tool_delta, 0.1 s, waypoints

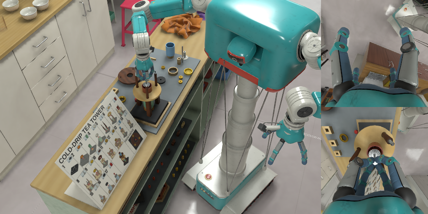R -122 1071 1188, 1 100 1, 34 1 -94, 5, tips 0 -8 123, 10 0 123, 0 10 123, -8 0 122. L 356 905 642, 0 100 0, -69 0 73, 126, tips 0 73 123, 73 0 123, 0 -73 123, -73 0 123. Base. Camera 2118, -4 73 68, 100 5 0

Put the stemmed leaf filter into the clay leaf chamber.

R500500515499500500495t501515491i476501483m502475482r520501487 L500500500500500500500 B500500500
